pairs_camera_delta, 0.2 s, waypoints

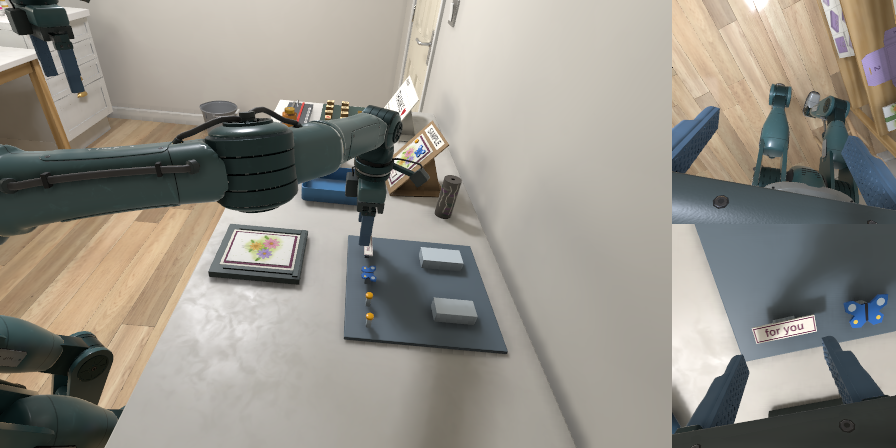R 56 7 751, -7 80 59, -4 59 -81, 66. L -510 -274 707, -7 80 60, 76 44 -49, 110. Base. Camera 524, 7 -80 -60

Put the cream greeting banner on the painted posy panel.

R: position x=+1 y=+3 z=+2 rotation rx=+0.0 ry=+0.2 rz=+0.1 | L: position x=+0 y=+0 z=+0 | base forward=+0 left=+0 turn_left=+0.0
